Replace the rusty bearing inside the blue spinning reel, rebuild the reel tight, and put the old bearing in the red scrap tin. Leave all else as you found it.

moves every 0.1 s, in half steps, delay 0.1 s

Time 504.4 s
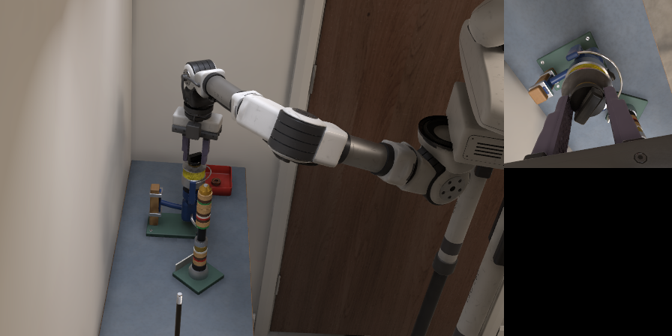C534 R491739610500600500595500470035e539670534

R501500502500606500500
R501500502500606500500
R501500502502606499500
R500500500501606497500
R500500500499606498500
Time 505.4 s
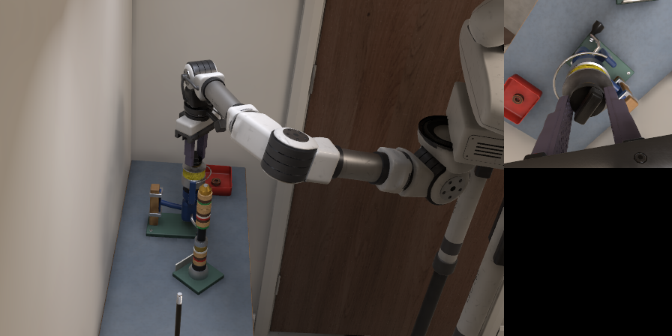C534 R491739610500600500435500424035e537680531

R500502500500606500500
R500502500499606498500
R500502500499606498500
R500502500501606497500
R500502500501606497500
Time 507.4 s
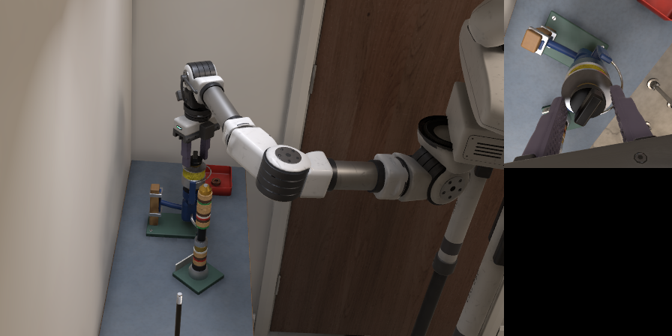C534 R491739610500600500571500571047e535690531

hold
R500500500500456500500
R500500500500412500500e500500500
R500500500498396501500
R500500500498396501500
R500498500500394500500
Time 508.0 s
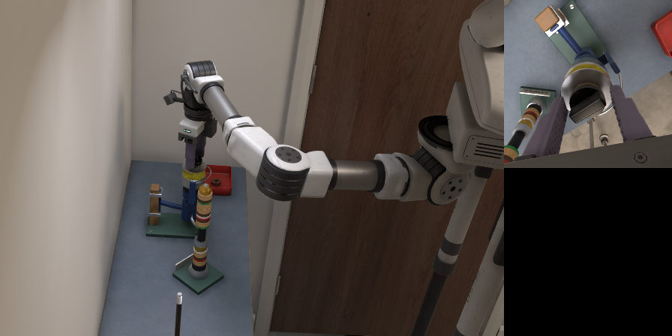C534 R491739610500600500527500596047e535690531

R500500500500394500500
R499500498500394500500
R500500500500396500500
R500500500500396500500
R500500500498394501500
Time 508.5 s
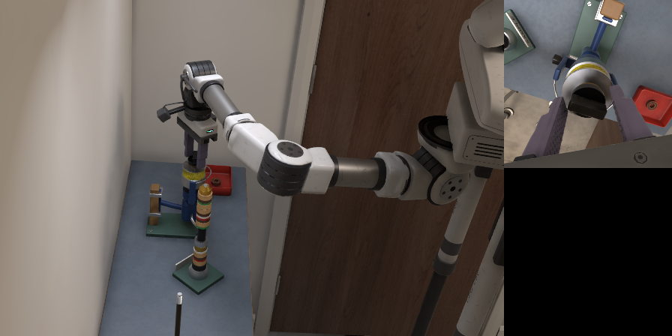C534 R491739610500600500436500576047e536687531

R500500500498394501500
R500500500501394502500
R500500500501396502500
R500500500500396500500
R500500500500394500500
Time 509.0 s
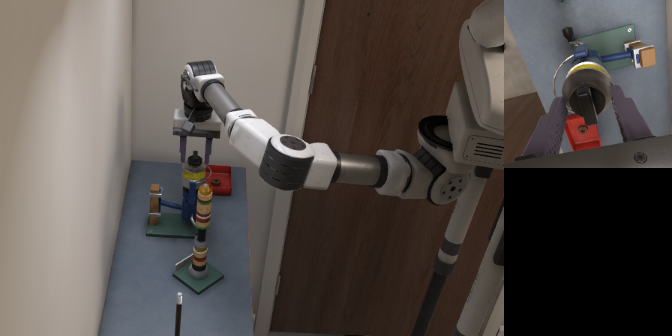C534 R491739610500600500401500489047e536683531

R500500500500394500500
R500500500500396500500
R500500500498396501500
R500500500498394501500e503488501
R500498500500394500500
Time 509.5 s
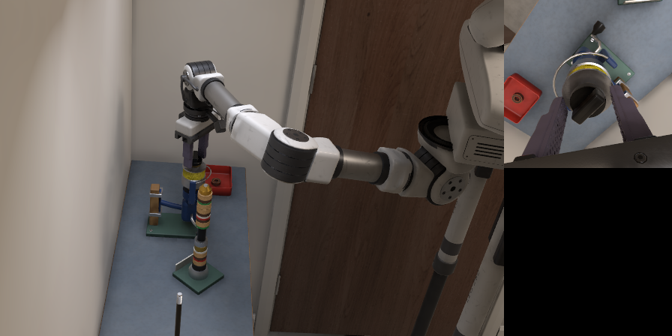C534 R491739610500600500453500412047e537679531

R500500500500394500500
R500500500500394500500
R500500500498396501500
R500500500498396501500
R500500500501394502500
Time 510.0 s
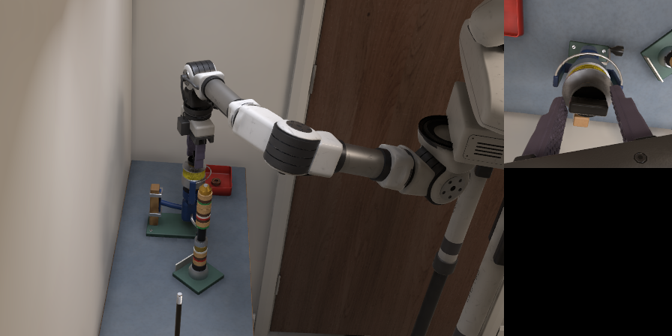C534 R491739610500600500547500412047e538675532

R500500500501394502500
R502500499500394500500
R500498500500402500460
R500498500500436500460
R500500500500472500460
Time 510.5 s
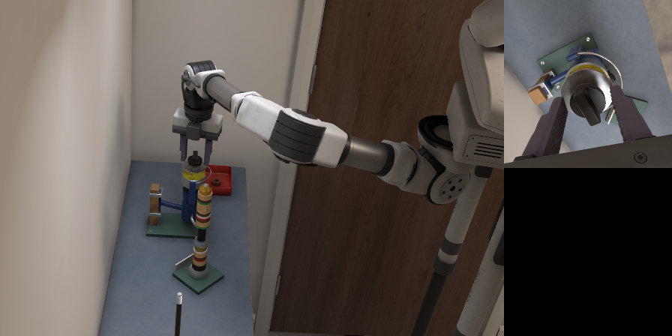C534 R491739610500600500599500488047e539669534

hold
R500500500500500500490
R500500500500500500490
R500500500500500500490
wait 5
R500500500500544500500
R500502500499588498500
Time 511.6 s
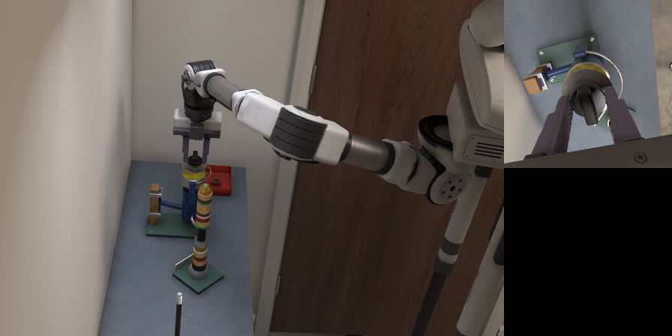C534 R491739610500600500600500500035e540668534

R500502500499604498500
R500502500500604500500
R500502500499606498500
R500502500499606498500
R500502500501606497500
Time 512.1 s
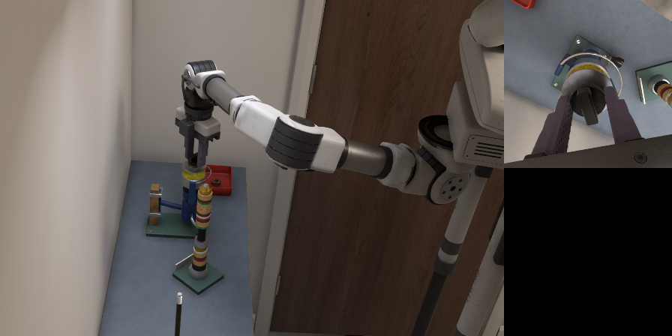C534 R491739610500600500563500422035e538673532

R500502500499606498500
R500502500500606500500
R500502500500606500500
R500502500500606500500
R500502500500606500500
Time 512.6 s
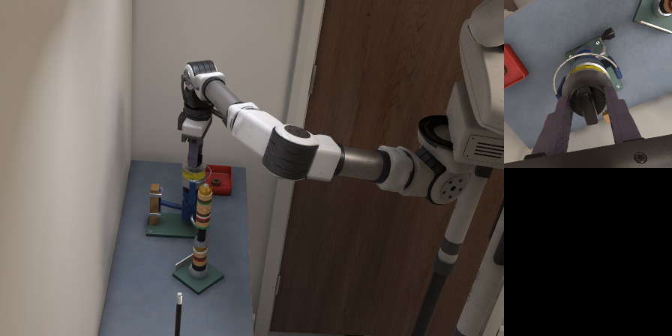C534 R491739610500600500470500405035e537678531

R498502501500606500500
R498502501499606498500
R498502501499606498500e496524500
R498502501502606499500
R498502501502606499500
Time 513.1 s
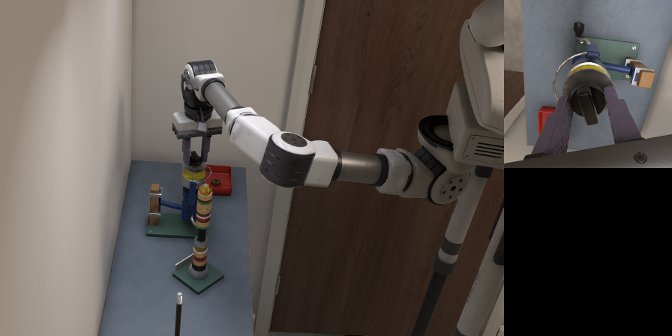C534 R491739610500600499404500472035e536683531

R499502503501606497500
R501502502501606497500
R500502500501606497500
R500502500499606498500
R500502500499606498500
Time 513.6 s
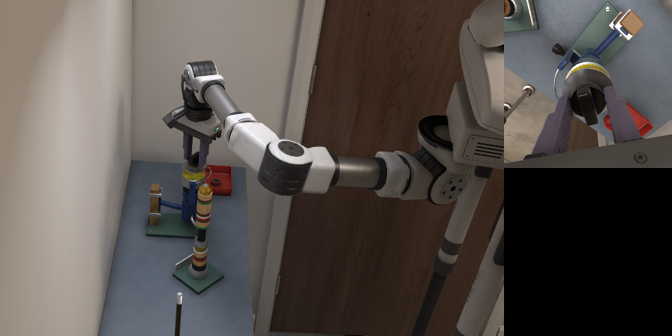C534 R491739610500600500423499564035e536687530

R501502502499606498500
R501502502499606498500
R501502502499606498500
R500502500499606498500
R500502500500606500500
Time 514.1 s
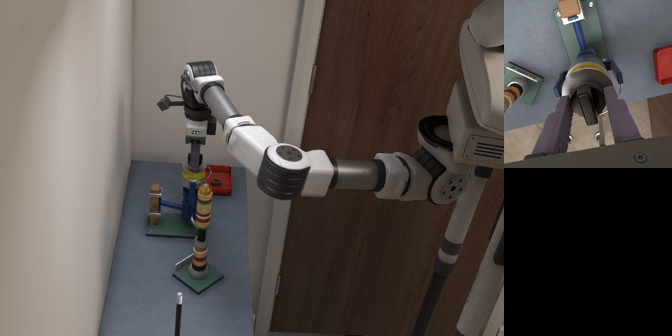C534 R491739610500600500511500599035e535689530

R500502500500600500512
R500502500500564500500
hold
hold
hold
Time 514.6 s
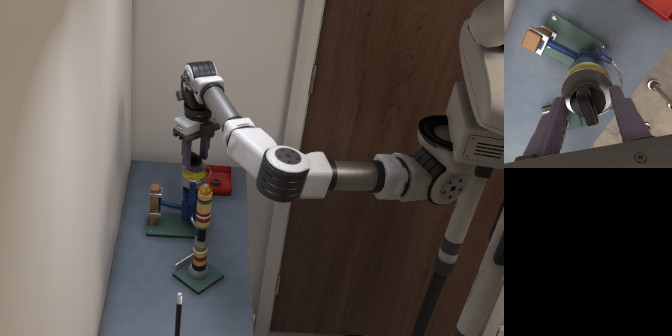C534 R491740610500600500571500571047e535690531

hold
R500500500500456500500
R500500500500414500500
R500500500500396500500
R500498500500394500500
R500498500500394500500
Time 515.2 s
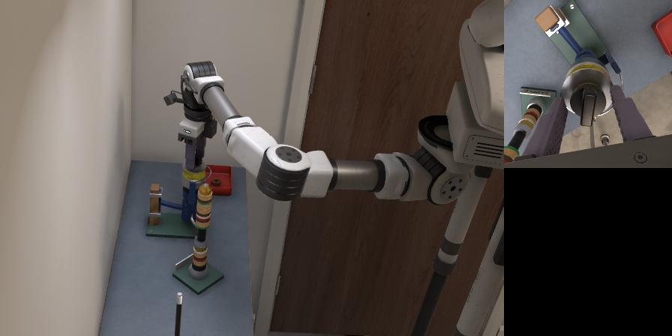C534 R491740610500600500527500596047e535689530

R500500500498396501500
R500502500498396501500e498498505
R500500500500394500500
R500500500500394500500
R500500500500394500500
